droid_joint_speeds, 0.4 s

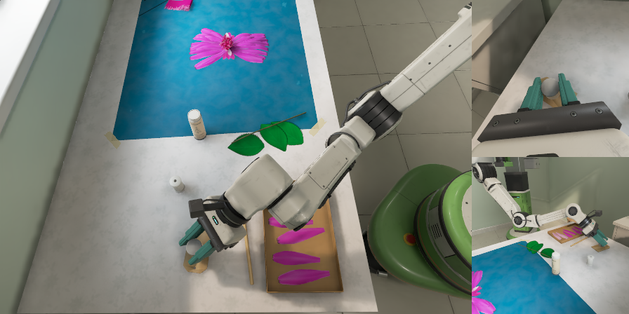R joints -68 39 -25 74 1 -60 -161, 503 736 41, 18 76 -63, 97 -23 0, 33. Torso joints 309. Camera 337 729 651, 36 -30 -88, -71 -70 -5

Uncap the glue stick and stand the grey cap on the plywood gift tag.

[0.00, -0.02, -0.01, -0.05, -0.01, 0.07, 0.01, 0.36, 0.000]
